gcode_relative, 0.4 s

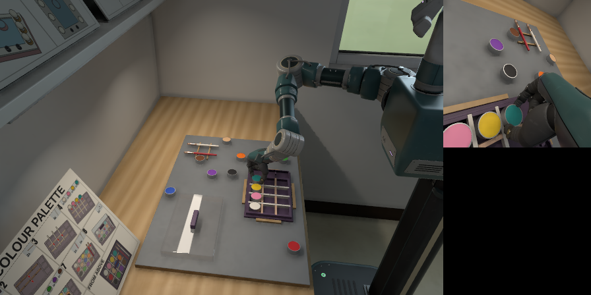R 461 -67 48, 0 0 -100, 71 -70 0, 18, tips 15 23 124, 15 68 125, 7 45 63, -10 42 56, -22 42 51. Base. Camera 475 836 798, 10 -81 -57, -99 -13 1

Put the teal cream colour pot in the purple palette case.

G91 G1 X0.0 Y-0.2 Z5.5 A0.0 B0.0 C0.0 S21.9
M100 (thumb) -1.3 -16.5 3.1
M100 (index) -1.9 14.8 3.5
